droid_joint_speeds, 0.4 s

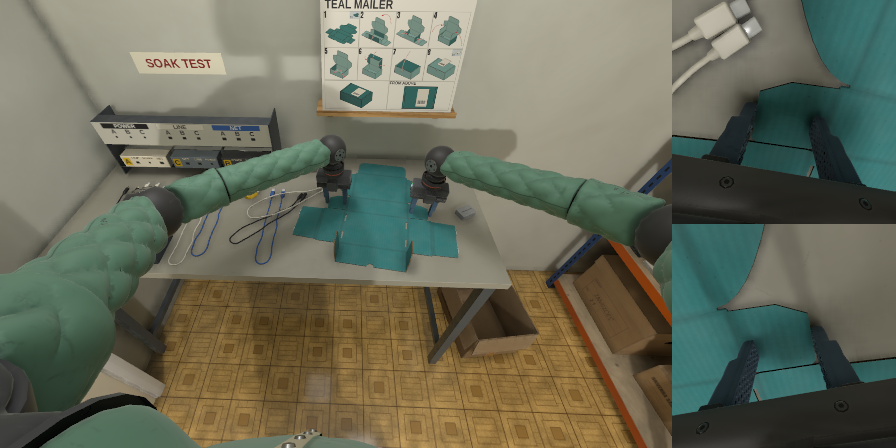R joints 71 31 -92 76 78 -72 47, 886 -141 14, 0 6 -100, 0 -100 -6, 51. L joints 58 30 -71 76 66 -83 43, 888 153 14, 0 -6 -100, 0 -100 6, 52. Torso joints 780. Base. Head 10 48. Camera 144 15 737, 65 12 -75, 18 -98 0

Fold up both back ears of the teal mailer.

[0.02, 0.04, 0.07, 0.08, 0.06, -0.02, 0.01, 0.55, 0.00, 0.03, 0.07, 0.07, 0.07, -0.02, 0.01, 0.55, 0.001, 0.000, 0.000, 0.000, 0.00, 0.00]
